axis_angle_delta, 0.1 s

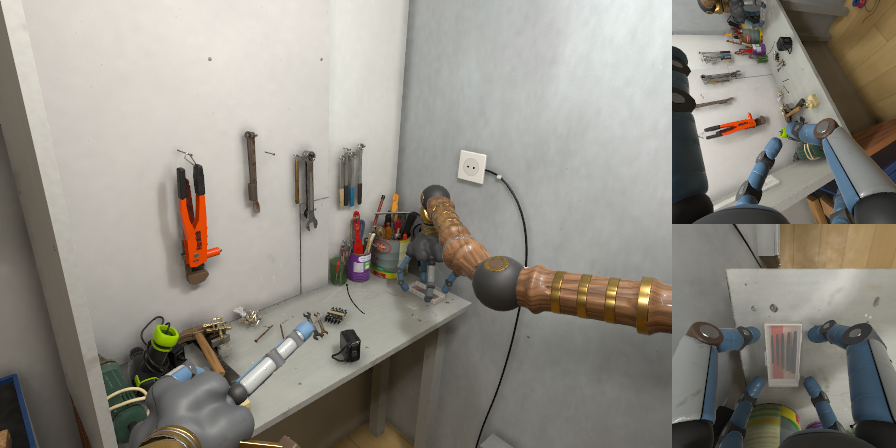R 861 -382 26, 0 0 -100, 71 71 0, 98, tips 0 -58 179, 58 0 179, 0 59 179, -59 0 179. L 601 409 250, 68 -59 -44, -68 -27 -69, 15, tips 0 17 179, 146 0 157, 0 -17 179, -141 0 162. Camera 144 607 694, 70 -61 -37, -65 -76 2

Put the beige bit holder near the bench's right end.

right position: 0.0 0.3 2.9; gripper: 9.7; thumb: 0.0 0.0 -0.1; index: -0.1 0.0 0.0; middle: 0.0 0.0 0.0; ring: 0.1 0.0 0.0
left position: 0.0 0.0 0.0; thumb: 0.0 0.0 0.0; index: 0.0 0.0 0.0; middle: 0.0 0.0 0.0; ring: -0.4 0.0 -0.4
